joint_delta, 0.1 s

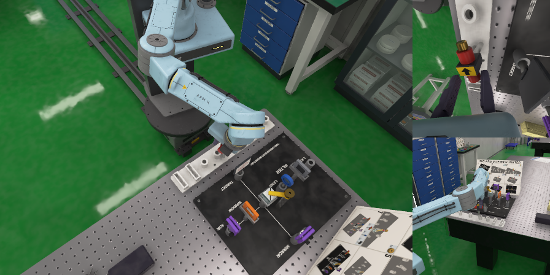R joints 33 80 83 64 145 -124 -44, 681 -70 91, -18 -10 -98, 86 46 -21, 36. Torso joints 520. Camera 1010 -309 860, -44 22 -87, 40 92 3

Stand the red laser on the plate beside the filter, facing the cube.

R507507499513489511499500
